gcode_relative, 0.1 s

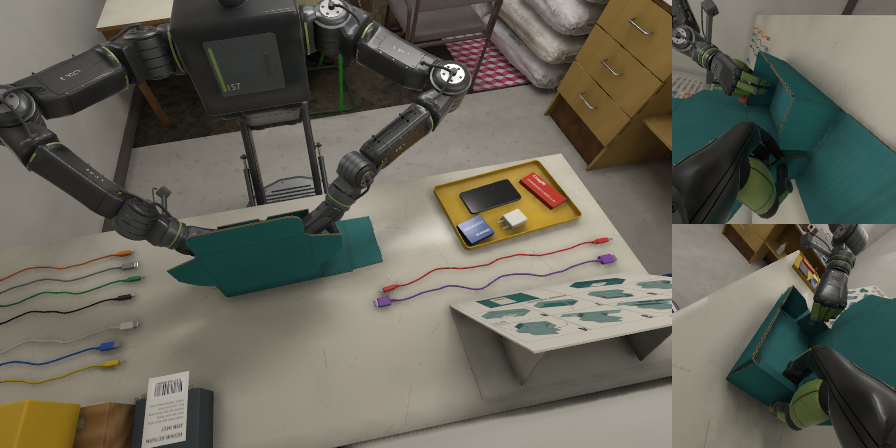R 480 -130 37, 17 2 -99, 2 100 3, 6, tips 15 29 125, 22 50 123, 5 51 122, -10 44 55, -22 42 51. L 507 95 41, 54 -2 -84, 1 100 -2, 0, tips 17 -43 104, 18 -57 109, 6 -45 63, -10 -43 56, -22 -42 51. Base. Camera 870 105 755, -52 5 -85, 17 98 -5

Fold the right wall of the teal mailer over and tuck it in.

T1 G91 G1 X0.0 Y0.0 Z0.0 A0.0 B0.1 C0.0 S11.4
T1 M100 (thumb) -0.3 -2.3 0.1
T1 M100 (index) 0.1 2.3 0.6
T1 M100 (middle) 1.0 2.1 0.1
T2 G91 G1 X0.0 Y0.0 Z0.0 A0.0 B0.0 C0.0 S0.4
